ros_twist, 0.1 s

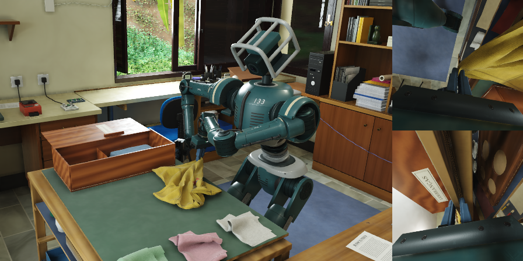R 277 -352 17, 87 49 -3, -4 0 -100, 12. L 209 -216 43, 5 -19 -98, 100 3 5, 4. Base. Camera 1235 1148 764, -56 -76 -32, -81 58 3

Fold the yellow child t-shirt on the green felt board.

right_twist: {linear: {x: 0.000, y: 0.000, z: 0.000}, angular: {x: 0.00, y: 0.00, z: 0.00}}
right_gripper: {position: 0.006}
left_twist: {linear: {x: -0.028, y: -0.002, z: 0.002}, angular: {x: 0.00, y: 0.00, z: 0.00}}
left_gripper: {position: 0.000}
cmd_vel: {linear: {x: 0.000, y: 0.000}, angular: {z: 0.00}}
